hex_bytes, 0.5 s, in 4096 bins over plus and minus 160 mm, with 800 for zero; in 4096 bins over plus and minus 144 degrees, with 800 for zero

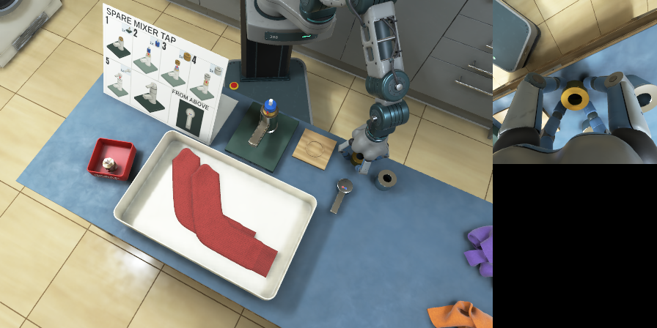R 349 1036 459, 0 100 0, -13 0 -99, 47, tips 0 -33 158, 34 0 157, 0 33 157, -33 0 158. Base. Camera 1057, 0 92 39, 100 0 0

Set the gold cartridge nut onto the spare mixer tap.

800800800800800800D4C80091277667E80073880067972B9A2800727800800800
